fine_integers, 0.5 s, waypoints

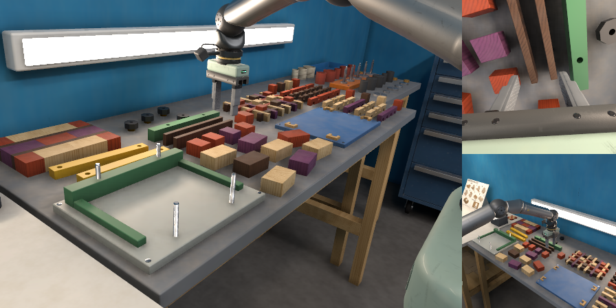R 711 -223 63, 0 0 -100, 99 -14 0, 57. Base. Camera 101 589 351, 54 -75 -38, -79 -60 7
71077,-22277,6293,-23681,-20604,-41,5723,0,0,0

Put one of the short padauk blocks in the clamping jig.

71075,-22277,6294,-23709,-20588,-54,5723,3,-2062,1
